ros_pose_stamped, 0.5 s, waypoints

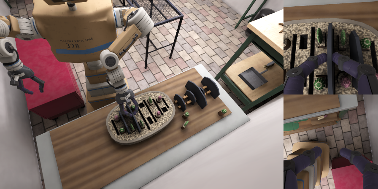R 367 -249 222, 25 0 -97, 0 -100 0, 31, tips 0 -24 146, 0 24 147. L 556 196 145, 53 19 -82, 27 -96 -4, 4, tips 0 9 146, 0 -11 146. Base. Camera 820 168 872, -44 12 -89, 22 98 3
right_pose: {position: {x: 0.3669, y: -0.2492, z: 0.2224}, orientation: {x: -0.992, y: -0.001, z: -0.124, w: 0.000}}
right_gripper: {position: 0.0308}
right_thumb: {thumb_x: 0.0000, thumb_y: -0.0239, thumb_z: 0.1463}
right_index: {index_x: 0.0000, index_y: 0.0236, index_z: 0.1470}
left_pose: {position: {x: 0.5564, y: 0.1960, z: 0.1445}, orientation: {x: -0.947, y: -0.126, z: -0.290, w: 0.061}}
left_gripper: {position: 0.0040}
left_thumb: {thumb_x: 0.0000, thumb_y: 0.0091, thumb_z: 0.1458}
left_index: {index_x: 0.0000, index_y: -0.0115, index_z: 0.1464}
base: {forward: 0.0000, left: 0.0000, turn_left: 0.000}

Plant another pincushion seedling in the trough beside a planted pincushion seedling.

right_pose: {position: {x: 0.3673, y: -0.2491, z: 0.2222}, orientation: {x: -0.992, y: -0.001, z: -0.123, w: 0.000}}
right_gripper: {position: 0.0304}
right_thumb: {thumb_x: 0.0000, thumb_y: -0.0234, thumb_z: 0.1463}
right_index: {index_x: 0.0000, index_y: 0.0236, index_z: 0.1469}
left_pose: {position: {x: 0.5565, y: 0.1961, z: 0.1447}, orientation: {x: -0.946, y: -0.130, z: -0.290, w: 0.062}}
left_gripper: {position: 0.0363}
left_thumb: {thumb_x: 0.0000, thumb_y: 0.0262, thumb_z: 0.1463}
left_index: {index_x: 0.0000, index_y: -0.0257, index_z: 0.1468}
